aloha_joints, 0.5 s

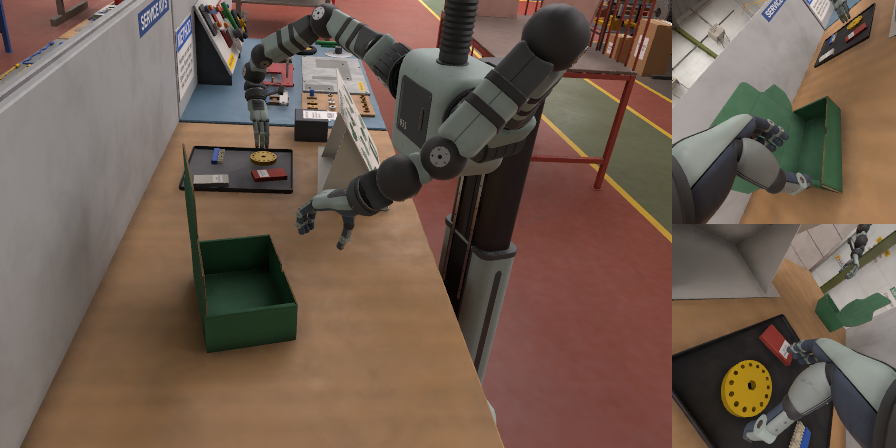R joints 135 67 -6 67 30 -71 -163, 339 -534 73, 1 3 -100, 9 100 3, 81, tips 13 -17 99, 18 96 100, 3 97 101, -10 98 98. L joints 170 38 -26 127 -22 -20 -79, 410 269 220, 12 -16 -98, -63 75 -20, 53, tips 12 -6 105, 17 -72 105, 3 -72 105, -10 -73 102. Torso joints 785. Base. Camera 714 1106 747, -31 -81 -49, -94 32 7
[2.966, 0.666, -0.462, 2.221, -0.391, -0.357, -1.378, 0.66, 0.012, -0.006, 0.105, 0.017, -0.072, 0.105, 0.003, -0.072, 0.105, -0.010, -0.073, 0.102, 2.354, 1.171, -0.110, 1.177, 0.525, -1.246, -2.853, 1.00, 0.013, -0.017, 0.099, 0.018, 0.096, 0.100, 0.003, 0.097, 0.101, -0.010, 0.098, 0.098, 0.785, 0.000, 0.000, 0.000]

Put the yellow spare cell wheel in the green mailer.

[2.965, 0.667, -0.461, 2.220, -0.391, -0.357, -1.379, 0.65, 0.013, -0.006, 0.104, 0.018, -0.071, 0.105, 0.004, -0.072, 0.105, -0.010, -0.073, 0.102, 2.189, 1.200, -0.076, 1.170, 0.283, -1.203, -2.720, 1.00, 0.013, -0.012, 0.103, 0.018, 0.090, 0.103, 0.004, 0.091, 0.104, -0.010, 0.092, 0.101, 0.785, 0.000, 0.000, 0.000]
